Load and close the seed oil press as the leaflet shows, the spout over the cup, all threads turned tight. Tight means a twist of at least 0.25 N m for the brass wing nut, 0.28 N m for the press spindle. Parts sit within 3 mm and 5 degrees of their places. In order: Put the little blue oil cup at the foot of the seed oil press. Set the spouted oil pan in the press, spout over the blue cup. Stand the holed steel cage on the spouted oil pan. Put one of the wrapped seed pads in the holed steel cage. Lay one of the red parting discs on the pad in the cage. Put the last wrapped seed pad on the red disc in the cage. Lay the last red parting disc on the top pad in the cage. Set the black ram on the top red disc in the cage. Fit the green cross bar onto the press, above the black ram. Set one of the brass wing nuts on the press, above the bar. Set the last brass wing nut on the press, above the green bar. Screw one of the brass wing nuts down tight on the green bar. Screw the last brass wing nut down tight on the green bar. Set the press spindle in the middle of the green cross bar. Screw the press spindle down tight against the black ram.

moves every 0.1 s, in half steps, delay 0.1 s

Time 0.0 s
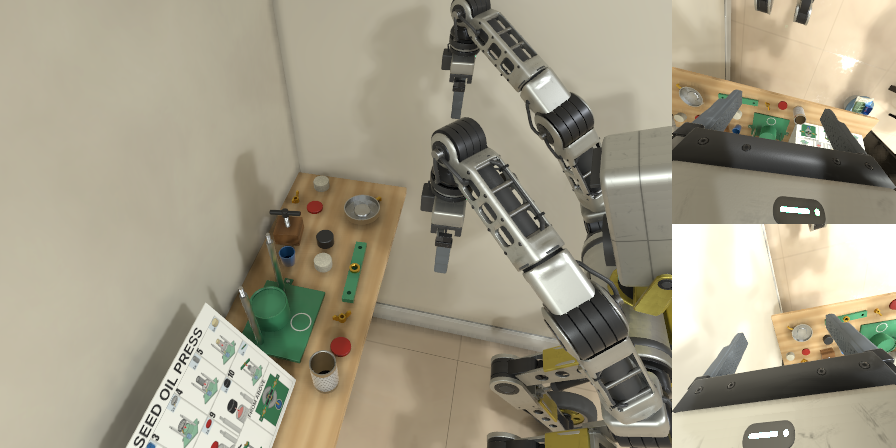C547 R557670495500600500475500403110e596650445 L533669388499600500475499403110e569649336

hold
R500498500 L500498500
R500490500e500490500 L500490500e500490500
R500478500e500476500 L500478500e500476500
R500468500e501466498 L500468500e501466498
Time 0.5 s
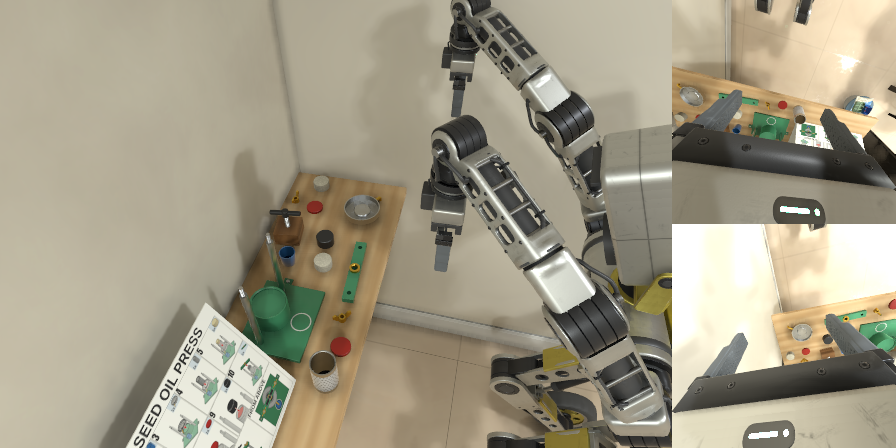C547 R557668495500600500475500403110e596649445 L533668388499600500475499403110e569648336

R500460500e500462500 L500460500e500462500
R500452500e499460506 L500452500e499460506
R500452500e506458511 L500452500e505458509
R500458500e506458507 L500458500e506458505
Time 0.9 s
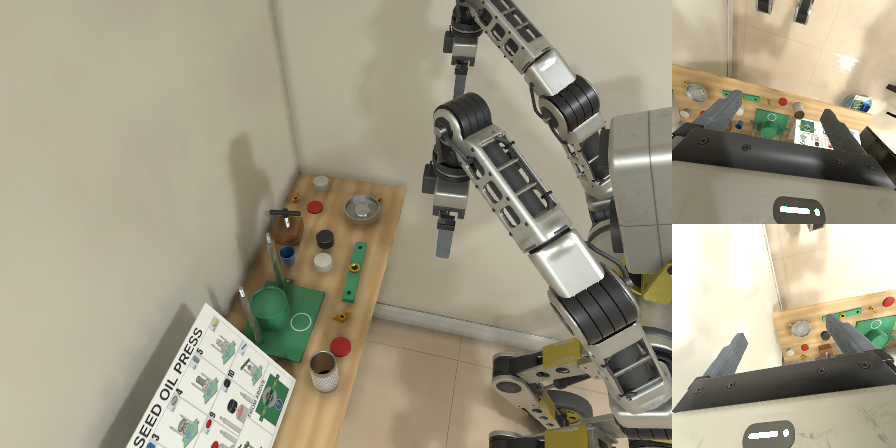C547 R557658495500600500475500403110e597641446 L533658388499600500475500403110e569640337

R500460500e502460501 L500460500e504460502
R500460500e502460501 L500460500e502460501
R500460500e505458504 L500458500e504458502
R500462500e498460499 L500460500e498460499
